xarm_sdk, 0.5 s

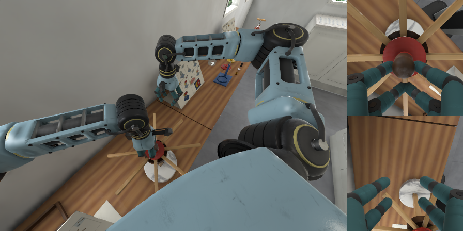R 442 -237 341, 0 0 -100, -88 -47 0, 42, tips 18 -29 131, 19 29 131, -19 29 131, -19 -29 131. L 300 -54 303, 0 0 -100, -88 48 0, 24, tips 19 18 130, 19 -23 130, -19 -4 130, -19 5 130. Base. Camera 114 -43 738, 48 -33 -81, -56 -83 0
right.set_servo_cartesian([441.8, -237.4, 341.2, -179.9, 0.0, -62.0])
right.set_gripper_position(323)
right.move_thumb(18.4, -29.4, 130.6)
right.move_index(18.6, 29.2, 130.9)
right.move_middle(-18.6, 28.7, 130.6)
right.move_ring(-18.6, -28.6, 130.8)
left.set_servo_cartesian([299.6, -54.0, 303.4, -179.8, 0.0, -118.9])
left.set_gripper_position(186)
left.move_thumb(19.5, 18.0, 129.9)
left.move_index(18.6, -22.6, 130.3)
left.move_middle(-18.6, -4.4, 129.7)
left.move_ring(-18.6, 4.7, 130.0)
base.move(0.0, 0.0, 0.0)

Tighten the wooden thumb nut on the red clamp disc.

right.set_servo_cartesian([441.8, -237.6, 341.1, -179.9, -0.1, -62.0])
right.set_gripper_position(324)
right.move_thumb(18.4, -30.3, 130.6)
right.move_index(18.6, 29.6, 130.9)
right.move_middle(-18.6, 28.9, 130.6)
right.move_ring(-18.6, -28.1, 130.4)
left.set_servo_cartesian([297.5, -52.1, 303.0, -180.2, 0.1, -111.0])
left.set_gripper_position(74)
left.move_thumb(18.4, -11.1, 114.8)
left.move_index(20.6, 23.4, 99.3)
left.move_middle(-18.6, 33.9, 94.6)
left.move_ring(-18.6, -34.2, 94.7)
